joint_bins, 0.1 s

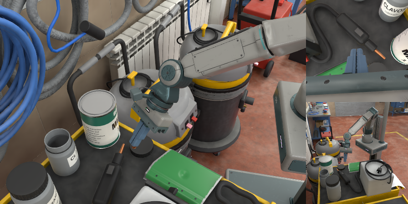R joints -60 41 -49 102 82 39 98, 614 310 1066, 41 41 -81, 71 -70 0, 1. Torso joints 602. Camera 463 828 1760, 13 -69 -71, -98 -19 0

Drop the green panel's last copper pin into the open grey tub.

134 137 125 109 121 134 145 0 128
